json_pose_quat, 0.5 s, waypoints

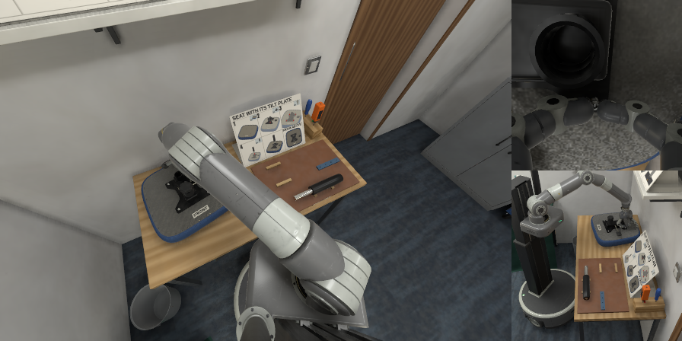R 516 544 90, 6 4 -100, 75 65 7, 3, tips 0 -15 159, 30 105 172, 0 11 161, -30 100 174. Base. Head 5 57. Camera 9 163 932, 54 5 -84, 9 -100 0
{"arm": {"position": [0.516, 0.544, 0.090], "rotation": [0.017, 0.414, 0.909, 0.032], "gripper": 0.003, "thumb": [0.000, -0.015, 0.159], "index": [0.030, 0.105, 0.172], "middle": [0.000, 0.011, 0.161], "ring": [-0.030, 0.100, 0.174]}, "base": [0.000, 0.000, 0.000], "head": [0.088, 1.003]}

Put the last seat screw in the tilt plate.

{"arm": {"position": [0.516, 0.544, 0.088], "gripper": 0.000, "thumb": [0.000, -0.015, 0.158], "index": [0.030, 0.106, 0.172], "middle": [0.000, 0.010, 0.160], "ring": [-0.030, 0.100, 0.173]}}
